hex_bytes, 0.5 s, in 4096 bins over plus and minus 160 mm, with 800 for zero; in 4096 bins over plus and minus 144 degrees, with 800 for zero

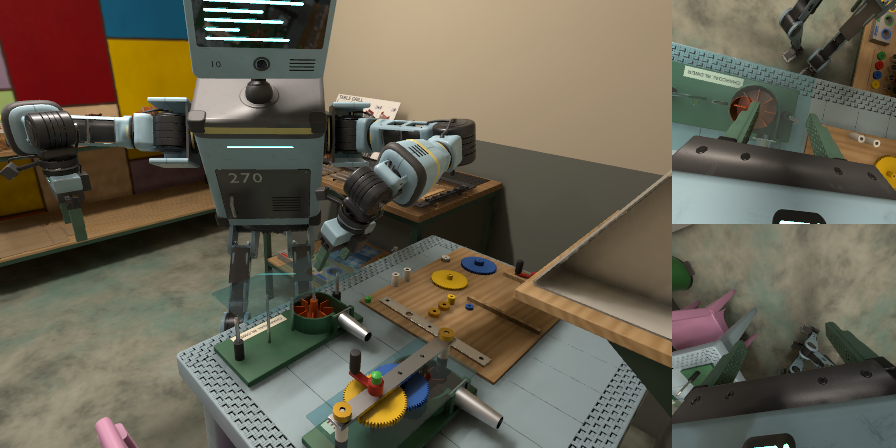R -559 377 823, 0 100 -1, -65 1 76, 110. L 1 437 806, -31 89 33, 73 0 68, 65. Base. Camera 1308, 1 40 92, 100 -2 0

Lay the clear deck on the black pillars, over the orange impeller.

8008008008008008000007C47FE8998058048027AE800800800
